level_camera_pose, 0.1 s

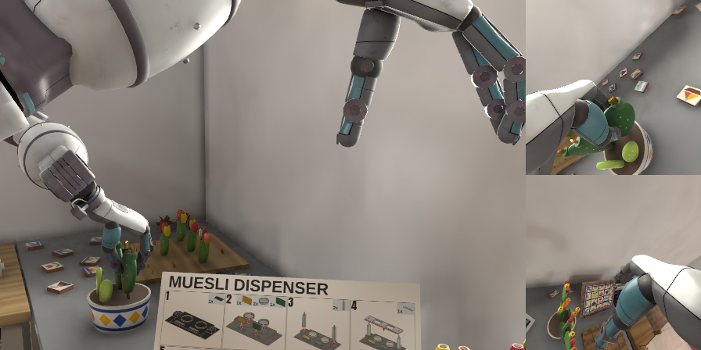R 152 68 550, 10 99 -3, 95 -10 -28, 119, tips 21 -14 152, 30 130 154, 6 130 155. L -301 477 1248, -8 98 17, -89 1 -46, 12, tips 22 -42 153, 34 -75 155, 9 -74 154. Camera 629, 0 21 98, 100 -1 0
R538517388510599497595490472119t500500500i500500500m500500500 L425619562492598517411501454012t500500500i500500500m500500500

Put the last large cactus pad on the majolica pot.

L425621562492598517411501454000t502490497i499505498m500504498
